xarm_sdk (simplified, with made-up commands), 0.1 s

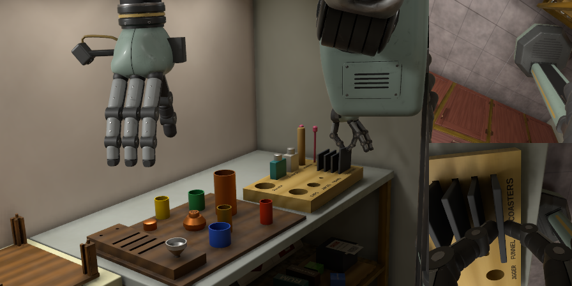R 106 -729 122, -4 12 -99, -92 39 9, 1, tips 0 -10 145, 23 78 144, 0 9 146, -23 82 144. L 334 448 433, 0 0 -100, 0 -100 0, 126, tips 0 76 145, 23 -74 147, 0 -74 147, -23 -74 147. Base. Camera 70 1122 599, 25 -94 -24, -97 -24 -5
right.set_servo_cartesian([105.6, -728.8, 121.9, 174.9, 5.4, -113.5])
right.set_gripper_position(8)
right.move_thumb(0.0, -9.9, 144.6)
right.move_index(23.0, 78.4, 144.5)
right.move_middle(0.0, 8.9, 146.2)
right.move_ring(-23.0, 81.6, 143.9)
left.set_servo_cartesian([333.7, 448.0, 432.8, 180.0, 0.1, 0.0])
left.set_gripper_position(850)
left.move_thumb(0.0, 75.7, 144.9)
left.move_index(23.0, -74.1, 146.5)
left.move_middle(0.0, -74.1, 146.5)
left.move_ring(-23.0, -74.1, 146.5)
base.move(0.0, 0.0, 0.0)

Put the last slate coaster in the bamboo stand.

right.set_servo_cartesian([106.2, -727.1, 117.9, 175.1, 4.3, -113.0])
right.set_gripper_position(0)
right.move_thumb(0.0, 4.5, 137.9)
right.move_index(23.0, 78.0, 144.6)
right.move_middle(0.0, -13.0, 134.3)
right.move_ring(-23.0, 81.2, 144.0)
left.set_servo_cartesian([333.6, 448.0, 432.8, 179.9, 0.1, 0.0])
